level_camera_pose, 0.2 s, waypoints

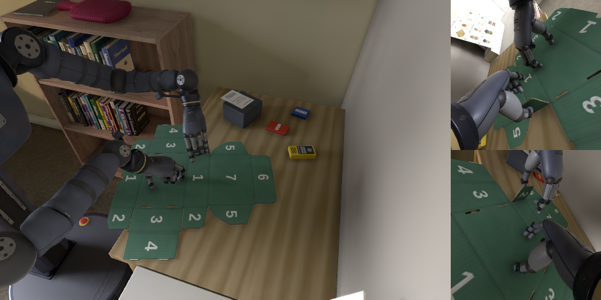R -198 707 561, 0 100 2, 89 -1 45, 70, tips 16 4 124, 24 88 125, 6 89 126, -10 40 66, -21 39 60. L -106 669 678, 16 99 -2, -1 3 100, 58, tips 9 -19 123, 21 -109 123, 4 -75 122, -13 -81 122, -27 -89 109. Base. Camera 1505, -1 71 70, 100 1 0
R451677390500600502589499545070t500500500i500500500m500500500r500500500l500500500 L473667419516599498499503600058t500500500i500500500m500500500r500500500l500500500 B500500500

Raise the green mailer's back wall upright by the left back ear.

R450678390499600501589501545067t500502500m500497501 L471667423516599498494503600053t500498501i500501501m500502502l500499499
